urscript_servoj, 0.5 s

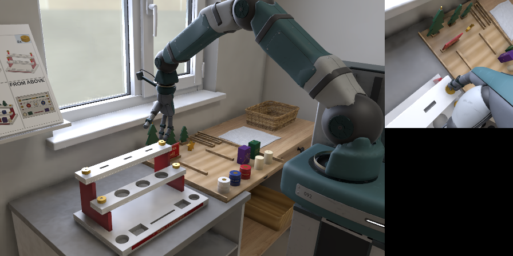R joints 93 46 78 54 76, 64 -600 1030, 59 9 -80, -79 -16 -60, 96, tips 15 -12 123, 23 104 125, 8 109 124. Torso joints 740. Base. Camera 763 198 1439, -70 -63 -35, -68 73 3
servoj([1.6242, 0.8094, 1.3528, 0.9507, 1.3340])
rq_move(0)
set_thumb([0.015, -0.012, 0.123])
set_index([0.023, 0.104, 0.125])
set_middle([0.008, 0.109, 0.124])
set_torso([0.740])
set_base([0.000, 0.000, 0.0000])

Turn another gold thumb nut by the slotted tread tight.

servoj([1.5970, 0.8705, 1.2646, 1.0035, 2.3602])
set_thumb([0.015, -0.012, 0.124])
set_index([0.023, 0.107, 0.124])
set_middle([0.005, 0.110, 0.126])
set_base([0.000, 0.000, 0.0002])
